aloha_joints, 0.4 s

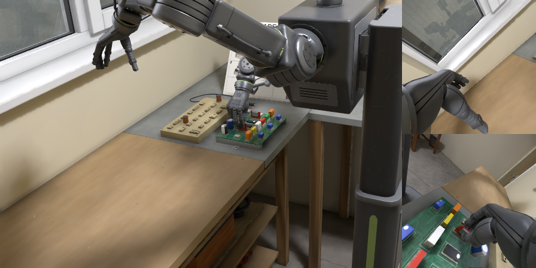R joints 72 60 -109 101 117 -38 -72, 411 -203 55, -1 2 -100, 2 100 2, 2, tips 13 31 104, 20 45 106, 6 45 105, -8 35 48, -18 34 44. L joints -22 127 33 115 95 -55 51, 502 266 416, 0 0 -100, -100 0 0, 81, tips 13 10 103, 18 -89 104, 3 -90 105, -11 -90 102, -24 -88 86. Torso joints 789. Base. Camera -308 1170 796, 49 -75 -44, -86 -51 -9
[-0.379, 2.210, 0.574, 2.012, 1.657, -0.956, 0.893, 1.00, 0.013, 0.010, 0.103, 0.018, -0.089, 0.104, 0.003, -0.090, 0.105, -0.011, -0.090, 0.102, -0.024, -0.088, 0.086, 1.265, 1.054, -1.898, 1.763, 2.037, -0.655, -1.261, 0.03, 0.013, 0.031, 0.104, 0.020, 0.045, 0.106, 0.006, 0.045, 0.105, -0.008, 0.035, 0.048, -0.018, 0.034, 0.044, 0.789, 0.000, 0.000, 0.000]

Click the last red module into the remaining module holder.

[-0.384, 2.215, 0.576, 2.006, 1.659, -0.954, 0.891, 1.00, 0.013, 0.010, 0.103, 0.018, -0.089, 0.104, 0.003, -0.090, 0.105, -0.011, -0.090, 0.102, -0.024, -0.088, 0.086, 1.222, 1.030, -1.889, 1.718, 2.053, -0.641, -1.301, 0.00, 0.018, 0.060, 0.090, 0.016, 0.030, 0.099, 0.004, 0.032, 0.098, -0.009, 0.036, 0.047, -0.018, 0.035, 0.043, 0.789, 0.000, 0.000, 0.000]
